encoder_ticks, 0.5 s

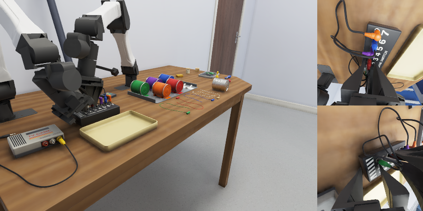R joints 14 4 129 37 59 18, 280 -141 29, 1 53 -85, 2 85 53, 47. L joints 61 32 76 59 82 -31, 268 -74 58, -2 -25 -97, 100 -4 -1, 24. Camera 878 -446 314, -59 72 -36, 77 64 3
2211,2091,3517,2474,2721,2258,47,2738,2417,2916,2721,2979,1700,24

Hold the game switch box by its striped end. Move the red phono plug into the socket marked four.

2212,2092,3516,2475,2718,2259,42,2739,2414,2921,2716,2978,1704,0
